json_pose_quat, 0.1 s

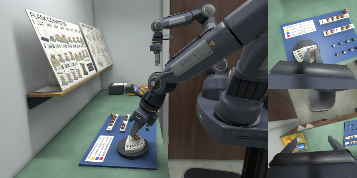R 410 -204 259, 0 0 -100, 0 100 0, 110. L 455 321 63, 47 -13 -87, -26 -97 0, 14. Camera 325 804 368, 24 -93 -27, -97 -23 -5
{"right": {"position": [0.410, -0.204, 0.259], "rotation": [0.001, 0.000, -1.000, 0.000], "gripper": 0.110}, "left": {"position": [0.455, 0.321, 0.063], "rotation": [0.034, 0.959, -0.127, 0.252], "gripper": 0.014}}

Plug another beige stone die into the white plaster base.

{"right": {"position": [0.410, -0.204, 0.258]}, "left": {"position": [0.456, 0.321, 0.059], "rotation": [0.034, 0.959, -0.127, 0.251], "gripper": 0.000}}
